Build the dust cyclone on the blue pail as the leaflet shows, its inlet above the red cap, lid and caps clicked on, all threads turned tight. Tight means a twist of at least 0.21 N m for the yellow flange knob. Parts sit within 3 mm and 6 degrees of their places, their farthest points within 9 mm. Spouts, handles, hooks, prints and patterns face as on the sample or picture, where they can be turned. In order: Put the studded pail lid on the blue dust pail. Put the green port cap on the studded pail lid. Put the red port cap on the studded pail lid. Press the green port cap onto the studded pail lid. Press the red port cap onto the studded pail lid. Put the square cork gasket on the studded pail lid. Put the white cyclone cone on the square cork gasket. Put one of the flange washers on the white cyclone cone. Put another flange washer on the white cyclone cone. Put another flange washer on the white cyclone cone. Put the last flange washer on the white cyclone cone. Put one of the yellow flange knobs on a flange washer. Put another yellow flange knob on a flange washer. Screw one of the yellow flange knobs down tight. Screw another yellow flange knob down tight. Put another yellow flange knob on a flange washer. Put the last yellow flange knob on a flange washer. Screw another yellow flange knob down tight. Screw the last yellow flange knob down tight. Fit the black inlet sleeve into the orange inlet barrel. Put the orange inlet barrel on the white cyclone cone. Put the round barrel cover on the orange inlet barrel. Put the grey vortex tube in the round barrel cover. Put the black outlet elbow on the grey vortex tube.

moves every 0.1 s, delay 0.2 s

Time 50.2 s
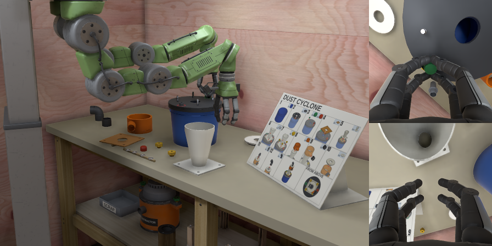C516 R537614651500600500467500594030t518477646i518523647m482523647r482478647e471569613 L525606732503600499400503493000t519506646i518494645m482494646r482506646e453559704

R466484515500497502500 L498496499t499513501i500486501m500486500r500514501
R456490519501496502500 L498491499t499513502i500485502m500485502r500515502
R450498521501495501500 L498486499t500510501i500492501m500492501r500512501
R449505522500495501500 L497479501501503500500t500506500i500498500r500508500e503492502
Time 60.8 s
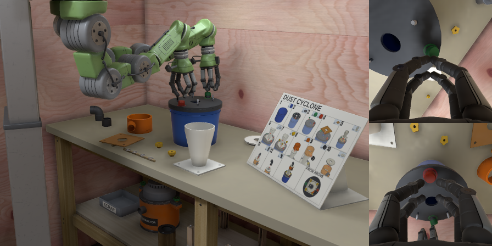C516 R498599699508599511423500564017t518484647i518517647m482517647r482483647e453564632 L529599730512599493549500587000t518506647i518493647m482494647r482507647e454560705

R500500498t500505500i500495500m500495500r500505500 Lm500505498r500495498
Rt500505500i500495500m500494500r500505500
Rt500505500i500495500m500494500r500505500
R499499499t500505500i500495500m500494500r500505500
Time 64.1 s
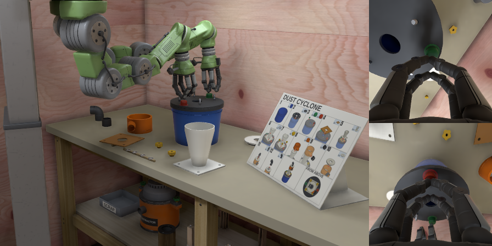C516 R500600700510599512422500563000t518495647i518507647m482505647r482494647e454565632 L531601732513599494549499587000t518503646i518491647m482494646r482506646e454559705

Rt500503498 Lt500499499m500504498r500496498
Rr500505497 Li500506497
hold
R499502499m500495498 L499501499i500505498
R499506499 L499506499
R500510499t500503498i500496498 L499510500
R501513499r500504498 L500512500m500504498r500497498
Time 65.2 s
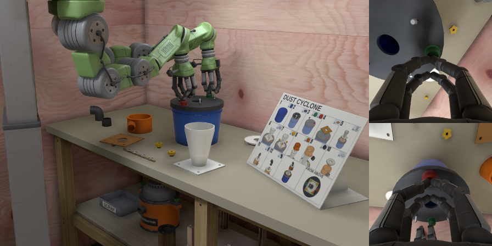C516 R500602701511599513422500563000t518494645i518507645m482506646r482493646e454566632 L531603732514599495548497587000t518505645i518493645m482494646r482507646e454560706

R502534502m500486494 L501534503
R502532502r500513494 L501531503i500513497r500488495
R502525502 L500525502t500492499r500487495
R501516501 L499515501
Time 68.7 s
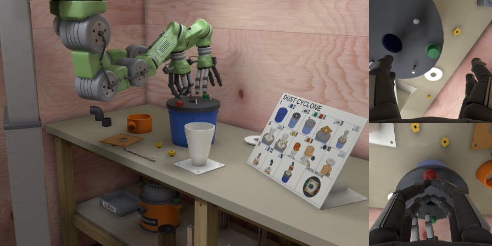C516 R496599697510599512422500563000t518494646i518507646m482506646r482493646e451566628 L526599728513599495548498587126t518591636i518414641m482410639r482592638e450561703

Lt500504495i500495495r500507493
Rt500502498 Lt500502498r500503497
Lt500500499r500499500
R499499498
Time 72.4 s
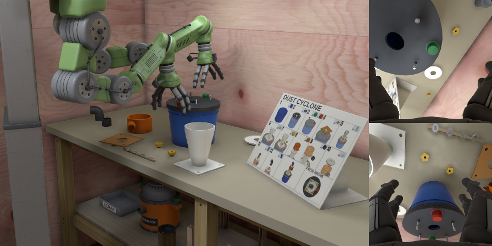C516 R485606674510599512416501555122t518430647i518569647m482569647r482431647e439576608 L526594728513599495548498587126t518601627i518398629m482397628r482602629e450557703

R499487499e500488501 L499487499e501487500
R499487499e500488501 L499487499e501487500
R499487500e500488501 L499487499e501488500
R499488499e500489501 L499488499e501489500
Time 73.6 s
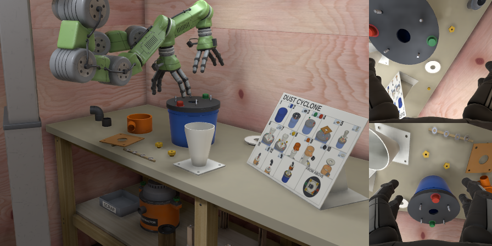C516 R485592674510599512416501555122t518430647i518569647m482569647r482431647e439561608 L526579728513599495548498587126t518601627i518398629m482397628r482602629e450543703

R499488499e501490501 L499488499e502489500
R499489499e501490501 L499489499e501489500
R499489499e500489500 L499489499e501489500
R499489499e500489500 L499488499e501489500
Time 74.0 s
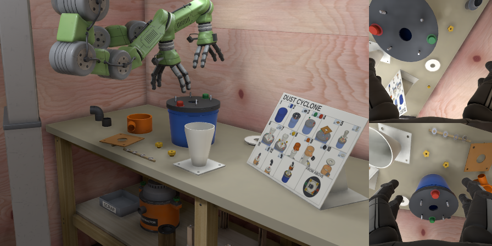C516 R485587674510599512416501555122t518430647i518569647m482569647r482431647e439556608 L526574728513599495548498587126t518601627i518398629m482397628r482602629e450537703

R500488499e501489501 L499488499e502489500
R500490499e501491501 L499490499e501490500
Re500494500 Le501493500
Re500497499 Le501497500
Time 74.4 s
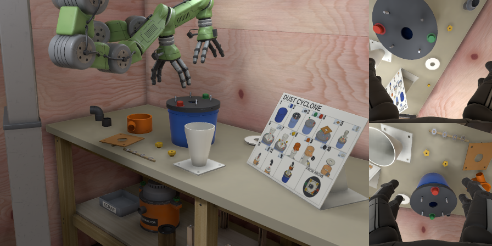C516 R485582674510599512416501555122t518430647i518569647m482569647r482431647e439550608 L526569728513599495548498587126t518601627i518398629m482397628r482602629e450532703

hold
Re500500500 L499498498e501499500
Le502500500
hold
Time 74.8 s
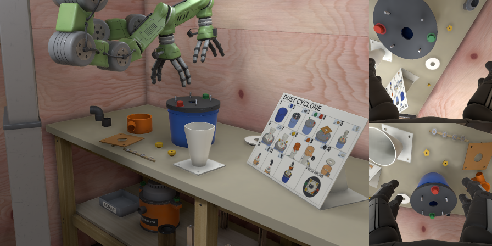C516 R485582674510599512416501555122t518430647i518569647m482569647r482431647e439550608 L526569728513599495548498587126t518601627i518398629m482397628r482602629e450531703

hold
B500499501
B499494510
B497486525
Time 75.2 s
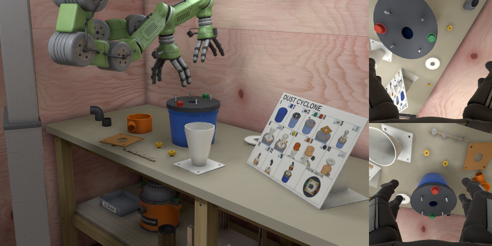C516 R485582674510599512416501555122t518430647i518569647m482569647r482431647e439550608 L526569728513599495548498587126t518601627i518398629m482397628r482602629e450531703

B495476541
B494468553
R499498494 B494463563
B493461567
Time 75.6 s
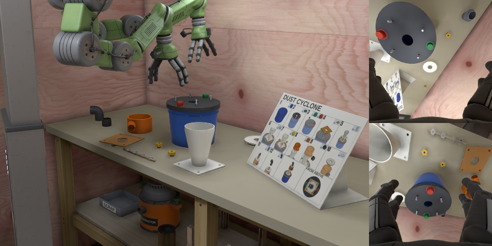C516 R481582676508599513411502545122t518430647i518569647m482569647r482431647e442550604 L515569735514599496538498592126t518601627i518398629m482397628r482602629e443531700

B493460568
B494462564
B495468556
B496475544
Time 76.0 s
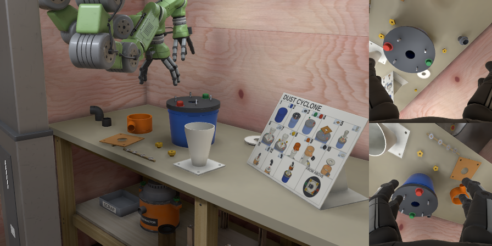C516 R472581676505599515403501526122t518430647i518569647m482569647r482431647e449550599 L494568740514599499519498598126t518601627i518398629m482397628r482602629e430531693

B497484529
B498493513
hold
hold
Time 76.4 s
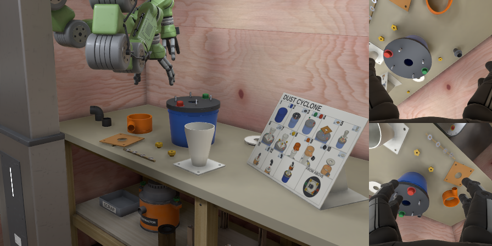C516 R469581676504599515401501517122t518430647i518569647m482569647r482431647e452550597 L485569742514599501509498600126t518601627i518398629m482397628r482602629e425531689

hold
L499499499
hold
hold
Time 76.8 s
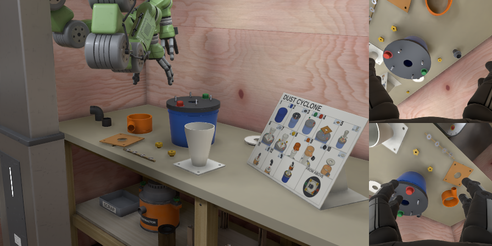C516 R468581677504599515401502517122t518430647i518569647m482569647r482431647e452550597 L484569743514599500509498600126t518601627i518398629m482397628r482602629e424531689

hold
hold
hold
R503500496500503500500 L496503497500498500500t500498502i500502502m500503502r500498502
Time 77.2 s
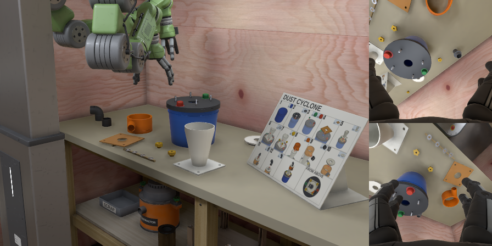C516 R469581676504599515401501517122t518430647i518569647m482569647r482431647e452550597 L484569742514599501510498600126t518601627i518398629m482397628r482602629e424531689

R508501492500508500500 L492507494499496500500t500492506i500509505m500509505r500491505
R515503485499515499500 L485514490499492501500t500488510i500513508m500513508r500487508
R521504478499522499500 L479521486499487502500t500489509i500512507m500513508r500488507
R528507471499530498500e502506485 L473528482498484502500t500499501i500501501m500502502r500499501
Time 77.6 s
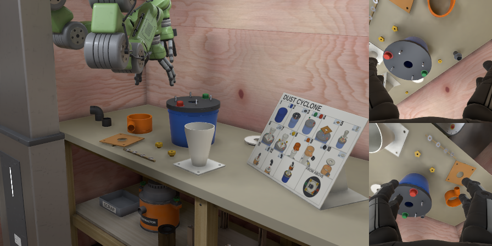C516 R471582674505599514403502525122t518430647i518569647m482569647r482431647e452550596 L482571741514599500505499600126t518596631i518403632m482403632r482597632e423533688

R534508467500535497500e502508484 L470531480498483502500t500495503i500507504m500508505r500493504
R536509466500537496500e502507483 L468533480497482503500t500497503i500504503m500503502r500496503
R536509466501537496500e501505483 L469533481497482503500t500496502i500506503m500506503r500494503
R536512466502537496500e500507484 L470534481498482503500t500500501i500501501m500501500r500499501e489511490
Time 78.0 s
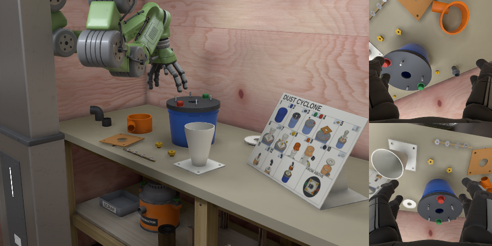C516 R486586660515598508430505571122t518430647i518569647m482569647r482431647e453552587 L468586733510599501477502597126t518588638i518413638m482414639r482587638e412546677

R537514466503537495500e500504492 L469535481498482503500t500499500e477522477
R536519467504536494500e498511485 L469535480499482502500m500499500e487515487
R532524468504533493500 L469535480499482502500
R525528475504526494500 L470534481500482502500
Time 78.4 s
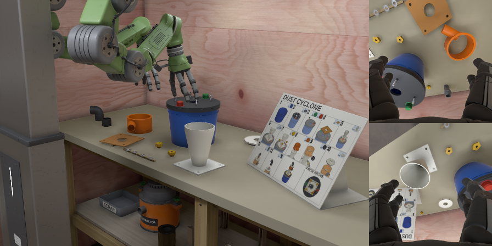C516 R503592645524597502479504598122t518430647i518569647m482569647r482431647e452556580 L455601725506600500451503587126t518586639i518414639m482415639r482586639e402555668

R517531483503517495500 L470536482499483502500
R509526491501509497500 L472537483499484502500
R503518497 L473539483499484502500
R500509499 L475540485500485502500
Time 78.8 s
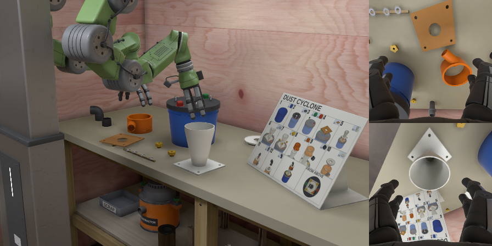C516 R511603637530595498507500600122t518430647i518569647m482569647r482431647e451560576 L443615718504600500432502574126t518586639i518414639m482414639r482586639e394560660

L477541487500487502500
L483540489500490501500
L488536492500493501500
R500499500 L493527495
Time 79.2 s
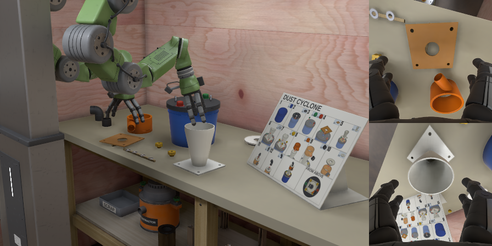C516 R511607637530595497508500600122t518430647i518569647m482569647r482431647e451562575 L433635712501600500417501556126t518586639i518414639m482414639r482586639e386567650

L497517498
L499507499
hold
hold
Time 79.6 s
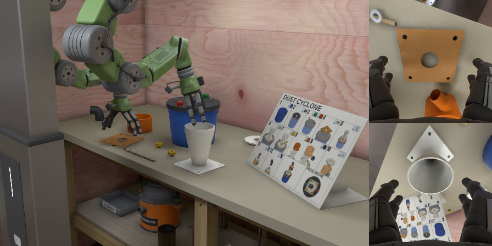C516 R511607637530595497508500600122t518430647i518569647m482569647r482431647e451562576 L431643711500600500416500554126t518586639i518414639m482414639r482586639e385570649

hold
hold
hold
hold
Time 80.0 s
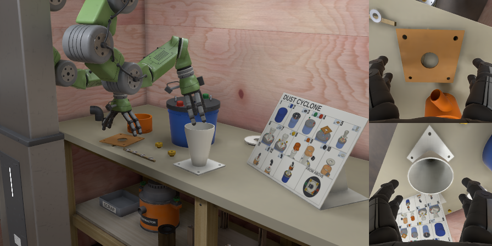C516 R511607637530595497508500600122t518430647i518569647m482569647r482431647e451562576 L431643711500600500416500554126t518586639i518414639m482414639r482586639e385570649

L499499500
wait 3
R499504499e499495498 Le501493501
R500509499501501500500e499497498 L500500499
R500515499e499504498 L501504499e501497501
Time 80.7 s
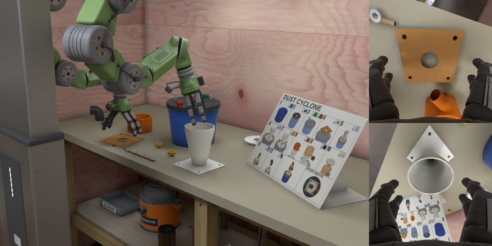C516 R511607637530595498508500600122t518430647i518569647m482569647r482431647e450561575 L431643711500600500416500554126t518586639i518414639m482414639r482586639e385569649

R500520499e499505499 L500510498500499500500e501504501
R500520500500500499500 L500514499
R499519499t500502500i500498500m500498500r500502500 L501518499t500499501i500502501m500502501r500498501
R499514499t500504501i500494502m500495502r500506502 L500516499i500504502m500504502r500495502
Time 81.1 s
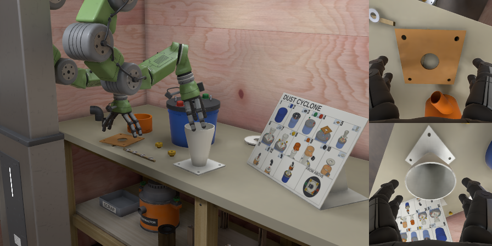C516 R512613637530595498509499600122t518430647i518569647m482569647r482431647e450562575 L431645710500600500416500554126t518586639i518414639m482414639r482586639e385569650

R500509499t500502500i500498500m500499500r500502500 L499511499t500495503i500511505m500511505r500489505
R500505499t500504499i500496499m500497499r500504499 L499505499t500497503i500504503m500504503r500496503
R499502499t500503499i500498499r500502499 L500501499t500497503m500502502
Rt500503499i500497499m500498499r500503499 Lt500497502i500500501m500501501r500500501
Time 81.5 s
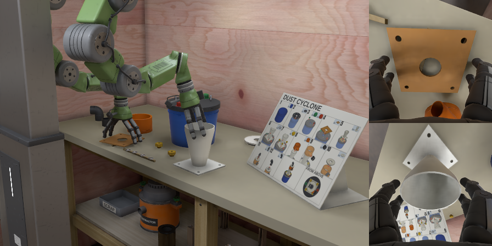C516 R512620637531595497509500600116t518433647i518565648m482566648r482435648e450564574 L431652710500600500415500553126t518584640i518418641m482418641r482581641e386570651

Rt500503500i500495500m500496500r500505500 Lt500495502i500504502m500504502r500497502
Rt500503500i500495500m500495500r500505500 Lt500495503i500505503m500504503r500496503
Rt500504500i500495500m500495500r500505500 Lt500496502m500503502r500496502
Ri500495500m500495500r500505500 Lt500502499i500500501m500498499r500499500
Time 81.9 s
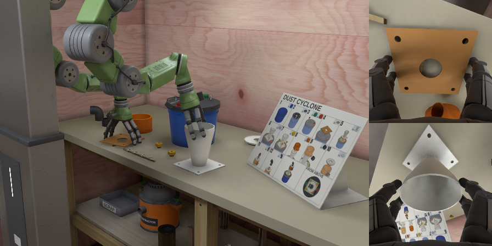C516 R511620637531595498509500600106t518438646i518560646m482562647r482440647e450564574 L431653710500600500415500553126t518578644i518422644m482422644r482579644e386571651

Rt500503500i500495500m500499500r500501500 Lt500495501i500509503m500510503r500489503
Rt500503500i500499500m500501500 Lt500487504i500521506m500522506r500479506
Rt500503500m500501500 Lt500481506i500530507m500531508r500470508
Re501495501 Lm500529507r500470507e501494502
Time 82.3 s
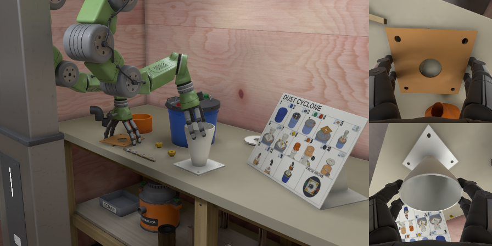C516 R512620637531595498509500600099t518442646i518557646m482559647r482442646e450564574 L431653710500600500415500553126t518578644i518422645m482422645r482577645e386571651

R500496500t500505501i500487501m500489501r500512501 L499497499t500483505i500527506
R500491500t500512501i500476500m500477501r500523501 L499492500r500470507
R499485499t500519501i500467499m500469500r500530500 L500483500
R501479501i500470499m500472500 L500473500
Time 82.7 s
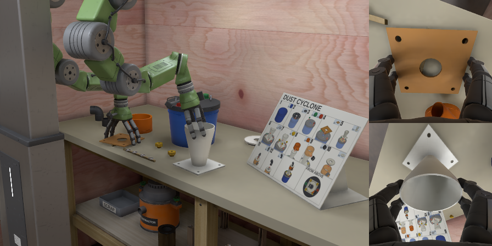C516 R512620637531595498509500600097t518444646i518557646m482559647r482443646e450562574 L431652710500600500415500553126t518576645i518425645m482425645r482576645e386569651

R506479507r500530500 L501463498
R510480515500501500500r500530499 L504454498
R511476525501502500500 L508449497500500500500
R509471532501503500500 L513448497500499500500
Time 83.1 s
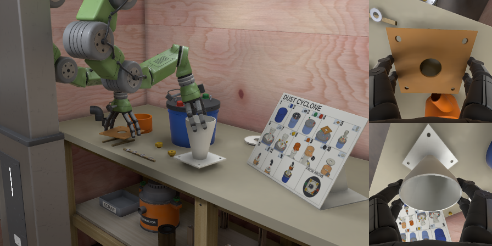C516 R513612640531595498509499600094t518445647i518554647m482557647r482443647e453560578 L432639710501600501415500553126t518576645i518425645m482425645r482576645e385565649

R504473531501504500500 L520449498501499499500
R499481525502504500500 L526452498501499499500
R497494514 L533457497
R498504506 L540462498500499500500
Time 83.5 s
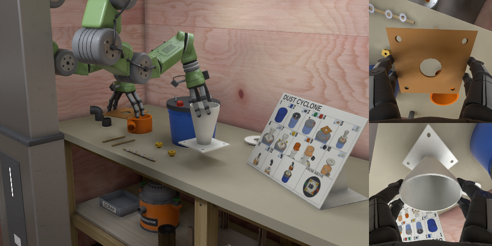C516 R517602651531595497513499599094t518445647i518554647m482557647r482443647e458555588 L437619709501600502415500553126t518576645i518425645m482425645r482576645e386559650

L545468500501499500500
R500501499 L549474502501499499500
L551480504
L552484505500501500500
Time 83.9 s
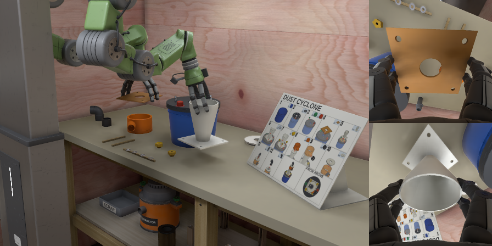C516 R516602655531595498515498599094t518445647i518554647m482557647r482443647e459555591 L457602709501600504414499551126t518576645i518425645m482425645r482576645e400549659

L553488506500502500500
L553491505500502500500
R499499499500501500500 L554495505500503499500
L553499505499504499500
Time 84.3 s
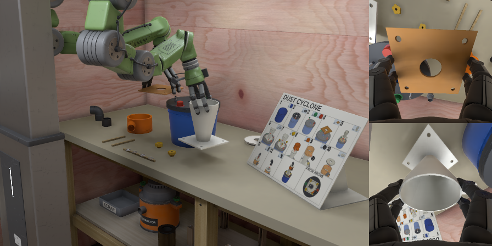C516 R516602656531595498515497599094t518445647i518554647m482557647r482443647e459555591 L480596712500600503415499552126t518576645i518425645m482425645r482576645e419541668

L549504503499505499500
L542508501499506499500
L527510500499504498500
R498498499 L514510500500502498500
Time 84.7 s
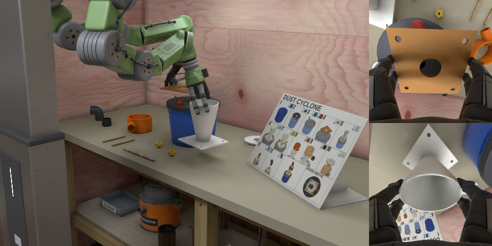C516 R516602655531595497516498599094t518445647i518554647m482557647r482443647e459555591 L500596713499600501418499557126t518576645i518425645m482425645r482576645e434534673

L503507500
L499502500
hold
hold
